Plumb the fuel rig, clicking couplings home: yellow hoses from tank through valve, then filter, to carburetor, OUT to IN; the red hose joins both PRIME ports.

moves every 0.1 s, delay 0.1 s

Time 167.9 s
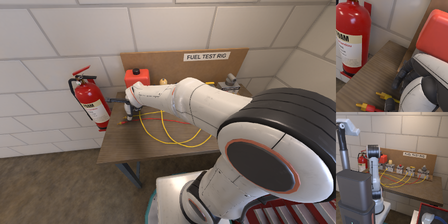C547 R436633365470595491478503598012t524543655i525591657m509562605r486557594l470555585e530531268

R499506503
R499503506
R500502503
R501503498
R501504495
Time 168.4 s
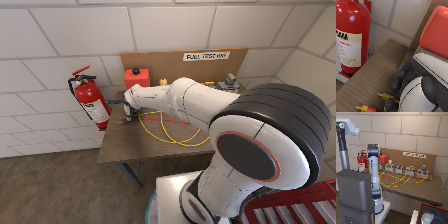C547 R435635367470595492479502598012t524543655i525591657m509562605r486557594l470555584e528531271

R501505495
Rl500501500
R500503498
hold
hold
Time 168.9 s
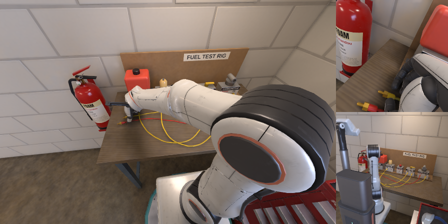C547 R435636366470595492479501598012t524543654i525591657m509562605r486557594l470556585e528531270

R501501497t500502500i500497500
R501500495t500505500i500495500l500499500
Ri501495500
R500501497i501495500
R500501498499500501500t500502500i501495500
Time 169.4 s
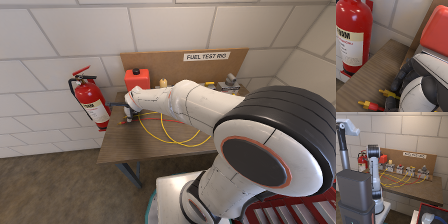C547 R435635365470595492479501598006t524547655i525586657m509562605r486557594l469555585e529531269

Rt500502500i500495500
Rt500503500i500495500
Rt500504500i500495500
Rt500504500i501494500
Rt500504500i500499499
